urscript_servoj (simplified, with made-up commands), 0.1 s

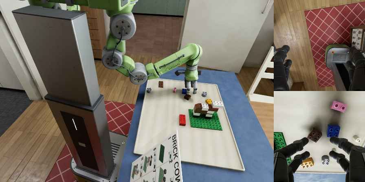R joints 66 -20 57 83 122 144 43, 234 -561 932, 4 -16 -99, 97 23 0, 46, tips 18 -31 146, 18 31 147, -18 31 147, -18 -31 147. L joints 22 -10 89 33 121 146 -170, 490 358 997, 0 0 -100, 0 -100 0, 126, tips 18 74 147, 18 -74 147, -18 -74 147, -18 74 147. Torso joints 738. Base. Camera -614 -493 1580, 72 23 -65, 32 -95 1
right: servoj([1.1548, -0.3563, 1.0020, 1.4482, 2.1234, 2.5057, 0.7498])
right: rq_move(162)
right: set_thumb([0.018, -0.031, 0.146])
right: set_index([0.018, 0.031, 0.147])
right: set_middle([-0.018, 0.031, 0.147])
right: set_ring([-0.018, -0.031, 0.147])
left: servoj([0.3754, -0.1747, 1.5601, 0.5674, 2.1162, 2.5519, -2.9716])
left: rq_move(0)
left: set_thumb([0.018, 0.074, 0.147])
left: set_index([0.018, -0.074, 0.147])
left: set_middle([-0.018, -0.074, 0.147])
left: set_ring([-0.018, 0.074, 0.147])
set_torso([0.738])
set_base([0.000, 0.000, 0.0000])

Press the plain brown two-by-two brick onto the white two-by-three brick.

right: servoj([1.1625, -0.3196, 1.0051, 1.3964, 2.0529, 2.5745, 0.8465])
right: rq_move(161)
right: set_thumb([0.018, -0.030, 0.146])
right: set_index([0.018, 0.032, 0.147])
right: set_middle([-0.018, 0.032, 0.147])
set_base([0.000, 0.000, 0.0005])
